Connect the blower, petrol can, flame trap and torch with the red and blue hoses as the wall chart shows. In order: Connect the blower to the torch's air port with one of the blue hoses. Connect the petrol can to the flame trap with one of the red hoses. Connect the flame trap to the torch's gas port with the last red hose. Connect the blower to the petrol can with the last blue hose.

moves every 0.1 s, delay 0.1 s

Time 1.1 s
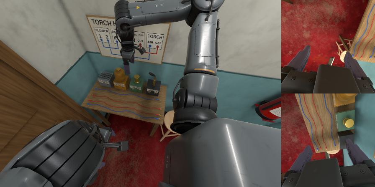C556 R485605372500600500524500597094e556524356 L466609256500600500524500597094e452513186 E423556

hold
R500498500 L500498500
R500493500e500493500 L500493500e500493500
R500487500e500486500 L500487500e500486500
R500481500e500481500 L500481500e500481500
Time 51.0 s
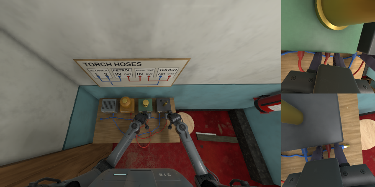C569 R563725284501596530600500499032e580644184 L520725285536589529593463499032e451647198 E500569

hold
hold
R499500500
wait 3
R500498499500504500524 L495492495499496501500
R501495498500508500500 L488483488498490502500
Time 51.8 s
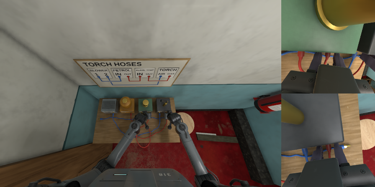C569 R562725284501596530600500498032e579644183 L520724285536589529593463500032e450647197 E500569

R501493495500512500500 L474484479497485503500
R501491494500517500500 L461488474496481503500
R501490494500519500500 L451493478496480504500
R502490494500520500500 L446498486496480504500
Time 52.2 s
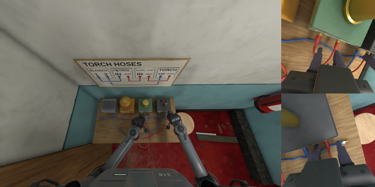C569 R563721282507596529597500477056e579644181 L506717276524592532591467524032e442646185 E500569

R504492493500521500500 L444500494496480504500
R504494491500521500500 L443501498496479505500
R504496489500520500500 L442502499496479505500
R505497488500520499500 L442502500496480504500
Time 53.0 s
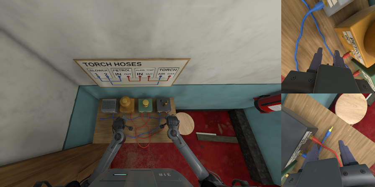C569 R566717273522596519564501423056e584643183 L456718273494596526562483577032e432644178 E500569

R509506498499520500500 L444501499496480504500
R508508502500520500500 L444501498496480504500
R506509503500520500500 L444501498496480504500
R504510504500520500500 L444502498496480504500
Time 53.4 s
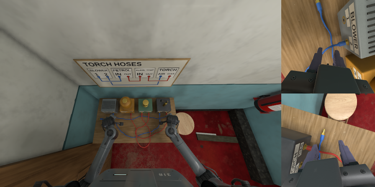C569 R570720272527596511537500407056e580645188 L430718273481597516536492593032e430645181 E500569

R503510505500520499500 L447508502496480504500
R503509505500518499500 L451514506496481504500
R503507504500514500500 L463515507497485504500
R502505502500509500500 L476513506498489503500
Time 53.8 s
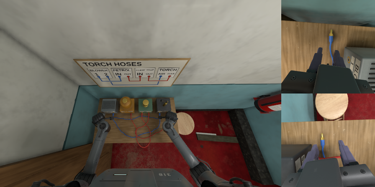C569 R572725274529596502506500400056e575647195 L406723275472596502505499600032e429647191 E500569

R501502500500504500500 L488508503
hold
L501500499500500500500
hold
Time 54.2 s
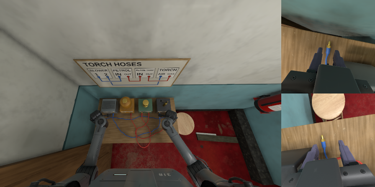C569 R572725274529596501502500400056e574647196 L403725276471596500500500600032e430648195 E500569

R500502501 L500501500
R501509501500501500500 L500508500
R500515500 L500516500500499500500
R499517499 L500517500e506501505
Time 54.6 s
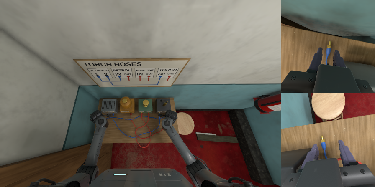C569 R572729274529596501502500400056e570648196 L403729276471596500499500600032e432648196 E500569

R499515500500501500500 L501515500
R500513500 L500512499
R500510501 L501510500
R500506500 L501506500
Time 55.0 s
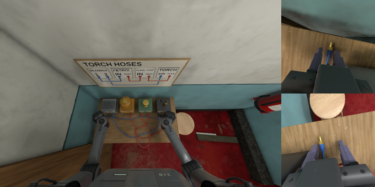C569 R572735274529596500501500400056e566648197 L403734276471596500499500600032e434648197 E500569

hold
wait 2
R500500500500500500460 L500500500500500500468
R500500500500500500460
R500500500500500500460
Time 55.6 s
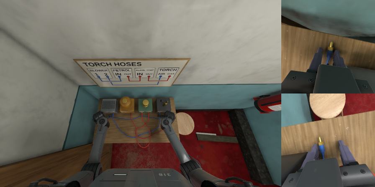C569 R572736274529596500501500400056e565648197 L403735276471596500499500600032e435648197 E500569

hold
hold
R500500500500500500460
R500500500500500500470
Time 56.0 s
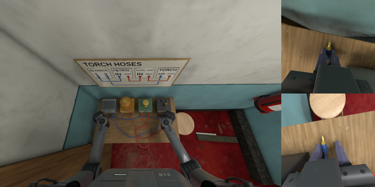C569 R572736274529596500501500400016e565648196 L403735276471596500499500600013e435648197 E500569

hold
hold
hold
hold
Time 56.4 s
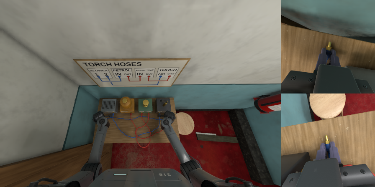C569 R572736274529596500501500400013e565648197 L403735276471596500499500600013e435648197 E500569

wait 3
R500489500501496501500e512499493 L500498500500504500500
R497477499501491502500e520497487 L500495500500508500500
R488469493502487502500 L500492500499513500500
R475467489503484503500 L500490501500517500500
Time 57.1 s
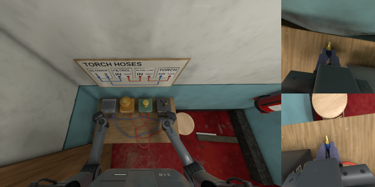C569 R571729274528596505510502401013e572647191 L403734276471596502508500600013e433648194 E500569

R463475484503483504500 L500489501500518500500
R457483481503482504500 L501489500500518500500
R450491479503481504500 L501490500500519500500
R446498478503482505500 L501491498500519500500
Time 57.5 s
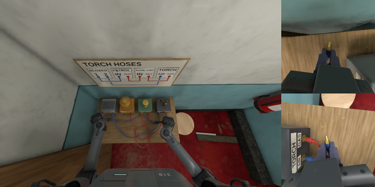C569 R555719267520597516536508407013e579644184 L404729276472596510535500594013e430646187 E500569

R448500480503483504500 L504492497500518500500
R449500484503482504500e497499496 L506492496500518500500
R449500488503482504500 L507493496500519500500
R448500492504482505500 L507494495500519500500
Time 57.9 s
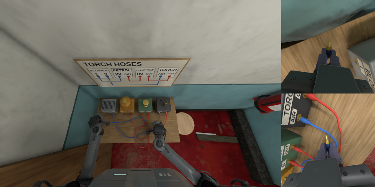C569 R529719259508596526562516423013e577644182 L406725275477596518564501577013e429644180 E500569

R448499498504482505500 L507494495500519499500
R449499503503482504500 L508495496500518499500
R448499510503482504500e482506514 L510497500501518500500
R447499514504482504500 L511498502500519500500
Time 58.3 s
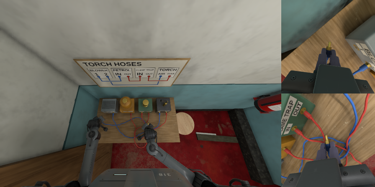C569 R508719260495595531578523442013e570646186 L410723273483596523581500559013e429642174 E500569

R448499516504482504500 L511499503500519500500
R448499518503482505500 L511501504500518500500
R448499519503483505500 L510502505500518499500
R448501519503483504500 L510502507500519499500
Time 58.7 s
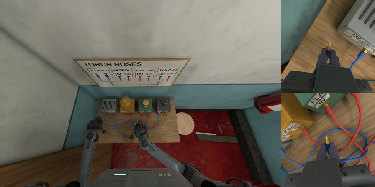C569 R485718268481593533589530467013e558648193 L415723274490596528594501533013e427642174 E500569

R450506518503482504500 L509503508500519500500
R454512517503483504500 L509503508500518500500
R465514513503487504500 L507502506500514500500
R476512509502490503500 L505502504500510500500
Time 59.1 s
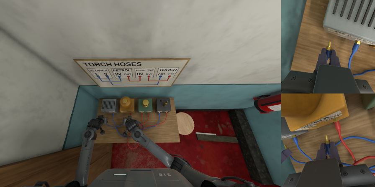C569 R462723276467589531593536494013e546648203 L419724278498596529600501504013e424642177 E500569

R488507504
hold
hold
hold
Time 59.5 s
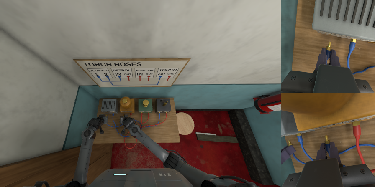C569 R459725277465589529593537499013e544647205 L420725278500596529600500499013e424643177 E500569

hold
R500500500
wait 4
R501501505 L498500505
R503501509 L496499509500501500500
